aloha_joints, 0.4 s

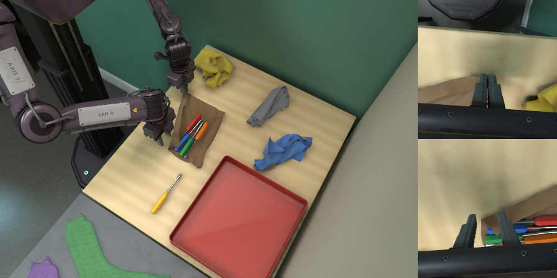R joints 36 24 -80 82 -57 -48 128, 364 -59 850, 8 0 -100, 0 100 0, 33. L joints -21 19 -23 98 -14 -66 41, 299 158 830, 9 0 -100, 1 100 0, 2. Torso joints 947. Base. Camera 799 -510 1957, -24 42 -88, 85 53 2
[-0.369, 0.327, -0.394, 1.713, -0.243, -1.151, 0.716, 0.02, 0.621, 0.425, -1.399, 1.433, -0.989, -0.830, 2.227, 0.30, 0.947, 0.000, 0.000, 0.000]

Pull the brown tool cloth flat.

[-0.356, 0.320, -0.390, 1.696, -0.247, -1.149, 0.712, 0.00, 0.629, 0.428, -1.408, 1.435, -0.989, -0.821, 2.199, 0.26, 0.947, 0.000, 0.000, 0.000]
